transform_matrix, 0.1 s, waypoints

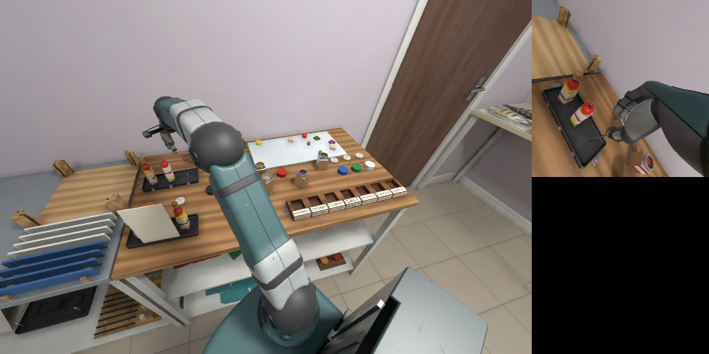R 756 -44 1039, 1 0 -100, 100 -8 1, 30, tips 15 24 124, 24 69 126, 7 69 125. Base. Head -42 44. Camera 1 118 1521, 54 -48 -69, -67 -74 0
matrix: 0.082 0.997 0.007 0.756 0.997 -0.082 -0.003 -0.044 -0.002 0.007 -1.000 1.039; gripper: 0.030; thumb: 0.015 0.024 0.124; index: 0.024 0.069 0.126; middle: 0.007 0.069 0.125
base: 0.000 0.000 0.000
head: -0.731 0.767

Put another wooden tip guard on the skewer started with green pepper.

matrix: 0.259 0.966 -0.003 0.696 0.966 -0.259 -0.003 -0.161 -0.004 -0.002 -1.000 1.022; index: 0.024 0.070 0.125
head: -0.728 0.767
